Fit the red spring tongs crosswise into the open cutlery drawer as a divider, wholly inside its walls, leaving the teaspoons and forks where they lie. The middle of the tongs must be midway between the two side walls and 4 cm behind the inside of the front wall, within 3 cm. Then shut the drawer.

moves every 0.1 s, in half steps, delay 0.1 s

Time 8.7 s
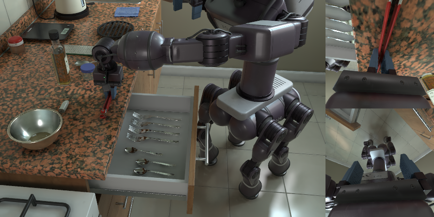C539 R522634562500600499438501579094e455606615 L451683499500600500401500512012e536629484

L510458494
L536448480499500498500
L566460464499500496500e553462441
L586480451499500494500e569468426
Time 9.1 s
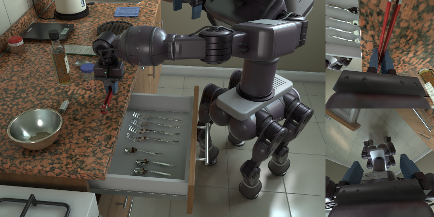C539 R522634562500600499438501579094e455606615 L454676497501600500401501512012e539625481

L595498445502500492500e576478424
L599506446502500492500
L599506446500500492500
L599506446500500492500
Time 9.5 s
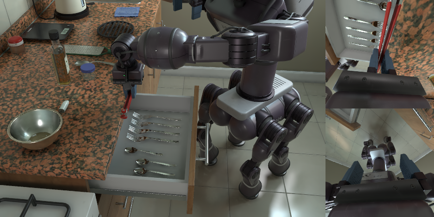C539 R522635562501600499438501579094e455606615 L473674486505600499401505512012e555619465

L599508446500500492500e584490448
L597512445500500490500e582490456
L595520447500502490500e577498461
L582542456500502492500
